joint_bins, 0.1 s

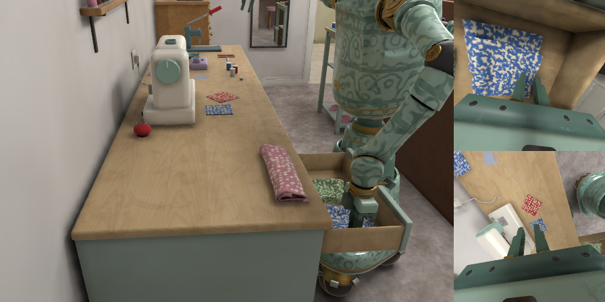R joints 117 65 -82 113 139 -125 17, 465 -319 512, 26 -2 -97, -94 24 -26, 20. L joints 47 80 -102 89 86 -32 25, 250 529 23, 0 -2 -100, 0 100 -2, 16. Torso joints 305. Base. Camera 664 1324 686, -6 -89 -46, -100 7 0

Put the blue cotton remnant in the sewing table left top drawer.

128 128 128 128 128 128 128 46 128 130 129 128 132 127 123 37 128 128 128 128
